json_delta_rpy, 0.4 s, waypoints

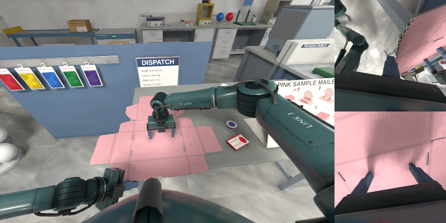R 492 -22 815, 0 0 -100, 0 -100 0, 100. L 289 98 798, 28 -61 -74, 83 -24 51, 0. Base. Head -6 42. Camera 110 -9 1317, 74 -8 -67, -11 -99 0

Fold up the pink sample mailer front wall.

{"right": {"position": {"x": 0.3, "y": -0.9, "z": -10.0}, "rotation": {"roll": -0.4, "pitch": 0.5, "yaw": -0.1}}, "left": {"position": {"x": 22.3, "y": 0.3, "z": 44.0}, "rotation": {"roll": -0.1, "pitch": 2.4, "yaw": -0.4}}, "base": {"forward": 0.1, "left": -0.1, "turn_left": 0.0}}
